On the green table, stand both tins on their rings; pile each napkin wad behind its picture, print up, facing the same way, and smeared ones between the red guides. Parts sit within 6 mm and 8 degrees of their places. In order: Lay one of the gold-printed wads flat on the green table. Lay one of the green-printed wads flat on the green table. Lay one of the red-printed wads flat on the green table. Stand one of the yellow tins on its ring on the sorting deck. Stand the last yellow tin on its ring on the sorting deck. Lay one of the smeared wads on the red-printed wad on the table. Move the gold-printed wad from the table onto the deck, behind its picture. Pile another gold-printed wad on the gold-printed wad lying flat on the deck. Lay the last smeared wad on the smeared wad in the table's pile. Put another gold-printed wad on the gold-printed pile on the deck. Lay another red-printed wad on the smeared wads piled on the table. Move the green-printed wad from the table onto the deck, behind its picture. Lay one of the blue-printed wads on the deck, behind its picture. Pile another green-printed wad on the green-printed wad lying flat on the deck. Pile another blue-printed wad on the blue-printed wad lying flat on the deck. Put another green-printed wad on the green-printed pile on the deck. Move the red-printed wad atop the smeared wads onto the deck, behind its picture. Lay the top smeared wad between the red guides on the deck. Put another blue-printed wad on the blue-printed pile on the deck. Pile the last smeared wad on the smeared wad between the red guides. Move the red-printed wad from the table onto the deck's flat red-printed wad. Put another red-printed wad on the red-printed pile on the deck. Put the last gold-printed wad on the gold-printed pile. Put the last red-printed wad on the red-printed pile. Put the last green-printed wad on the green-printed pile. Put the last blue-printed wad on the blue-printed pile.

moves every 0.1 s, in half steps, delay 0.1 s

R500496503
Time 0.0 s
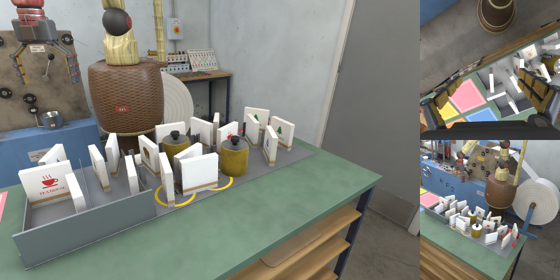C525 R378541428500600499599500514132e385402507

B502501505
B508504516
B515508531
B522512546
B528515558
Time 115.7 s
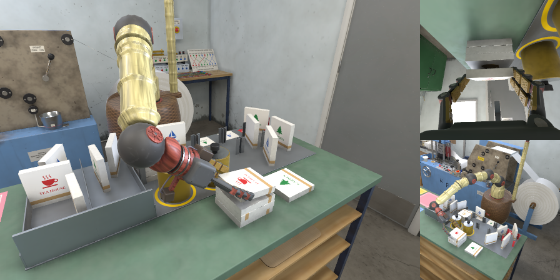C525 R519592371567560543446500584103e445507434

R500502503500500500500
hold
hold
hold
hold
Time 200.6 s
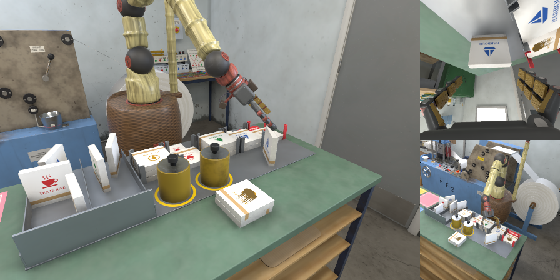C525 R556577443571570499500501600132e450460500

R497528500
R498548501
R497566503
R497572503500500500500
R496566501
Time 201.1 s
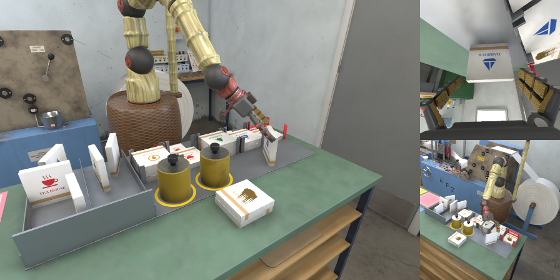C525 R556589444571570500500500600132e453466497

R496554501500500500460
R496532501500500500460
R497514503499500498460
R497502503
R498498501500500500460
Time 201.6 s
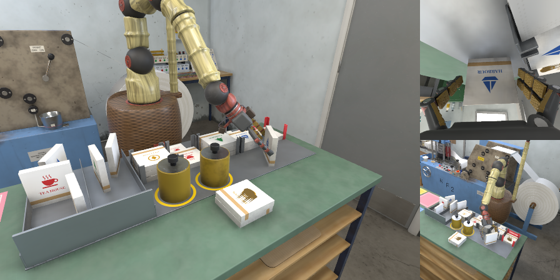C525 R556600443571570500500500600130e456475494

R497496500500500500460
R497498500500500500460
R497496500500500500490
R497498503500500500490
R497498503500500500490
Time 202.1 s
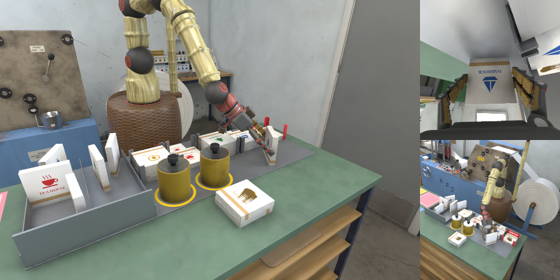C525 R556600443571570500500500600107e456475494

R497498503500500500490
R497498500500500500490
R497500500500500500490
R498500501500500500490
hold
hold
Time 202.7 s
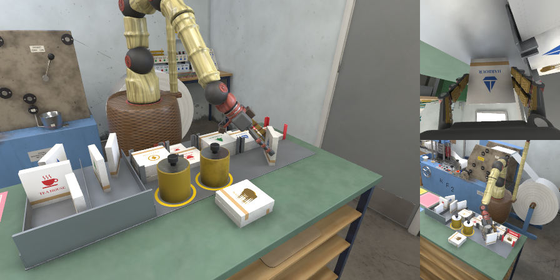C525 R556600443571570500500500600103e456475494

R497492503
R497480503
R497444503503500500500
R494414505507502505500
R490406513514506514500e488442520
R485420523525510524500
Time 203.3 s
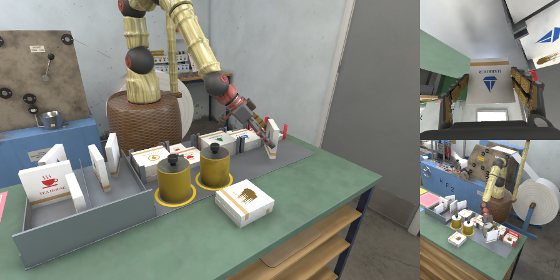C525 R556590444570571501501498600103e454467497

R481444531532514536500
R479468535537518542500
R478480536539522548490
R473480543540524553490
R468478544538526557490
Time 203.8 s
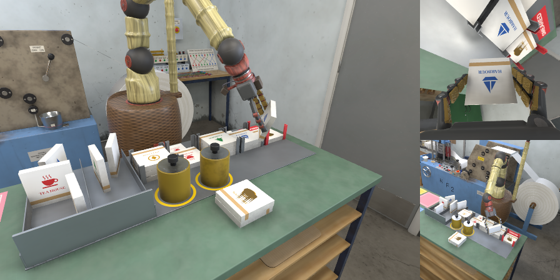C525 R552578451550586513517475595107e457453497

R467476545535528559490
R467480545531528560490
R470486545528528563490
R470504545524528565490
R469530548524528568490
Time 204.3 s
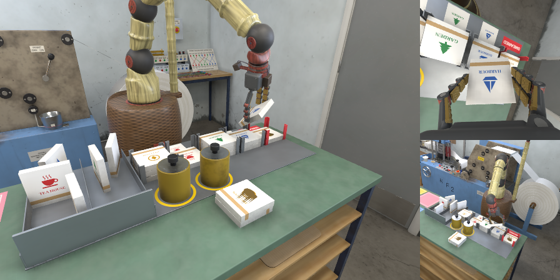C525 R544573465504593537560468574104e469455493

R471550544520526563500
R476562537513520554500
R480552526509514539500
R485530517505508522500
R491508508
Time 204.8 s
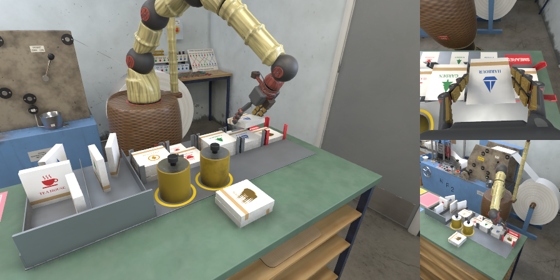C525 R539586475468578554583497555103e488472486

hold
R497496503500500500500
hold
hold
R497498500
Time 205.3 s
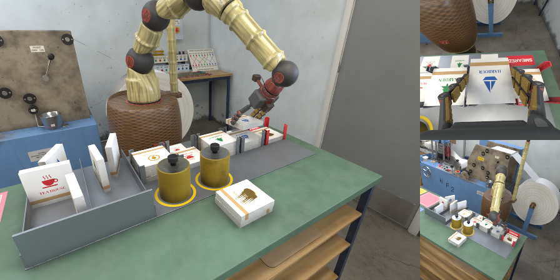C525 R538587476466576555584499554103e489474486

hold
R496496498
hold
hold
hold
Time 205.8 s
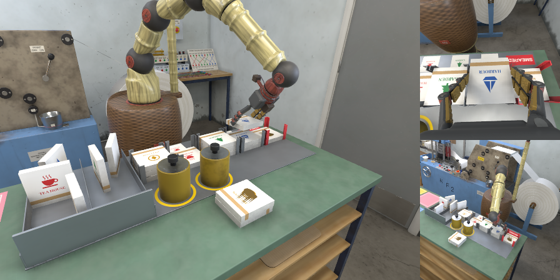C525 R538587475466576555584499554103e489474485

R498500501
R498506501
R497520500
R497532500
R496538501
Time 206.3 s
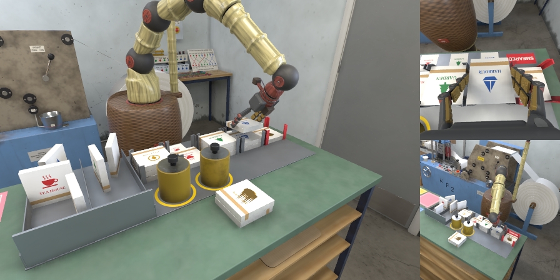C525 R538590475466576555584499554103e490476485

R496536501500500500515
R497524503
R497512503
hold
hold
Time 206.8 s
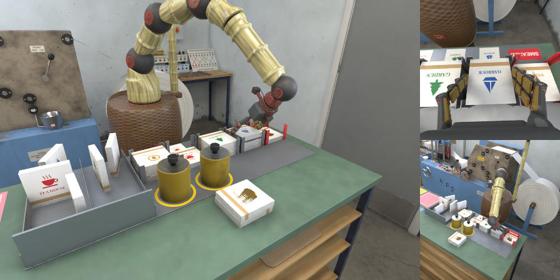C525 R538598475465576555584499554107e492481483

hold
hold
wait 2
R497486500
R496472498
R495448491497500500500
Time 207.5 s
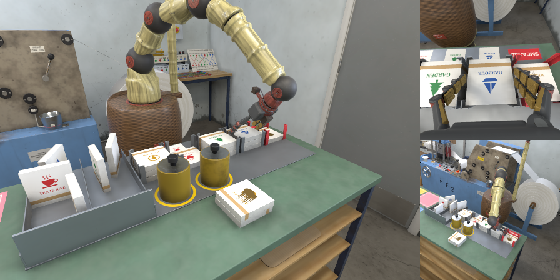C525 R538598475465576555584499554118e492480483

R494430477495500497514
R493438441489500493500
R487460408484500490500
R484478382480500488500
R484482369479500486500
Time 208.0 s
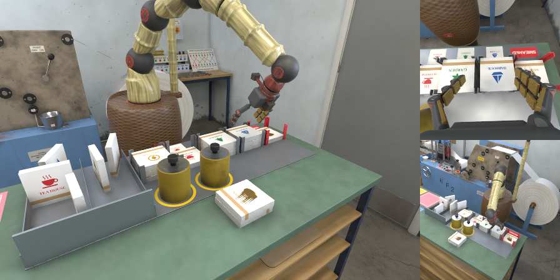C525 R537585463469582549584499554123e485472482

R483484367477500485500
R484482369475500485500
R482482370475500485500
R482482370475498485500
R484488369476498486500
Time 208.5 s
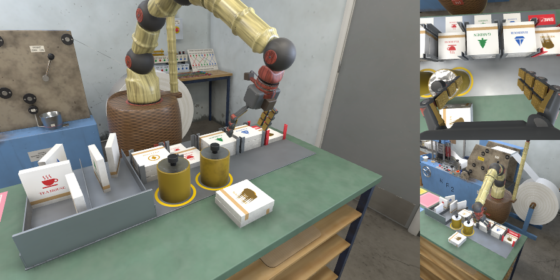C525 R533581431480592533584499554132e477471473

R483494367475500485500
R483520365475500485500
R483542367473500486500
R485562383476500486500
R487566405480500488500
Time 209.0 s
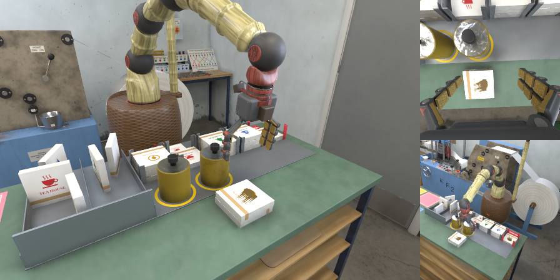C525 R529584391494599511584499554132e472477462

R491548441485500491500
R496524473
R498504491
hold
R498498501
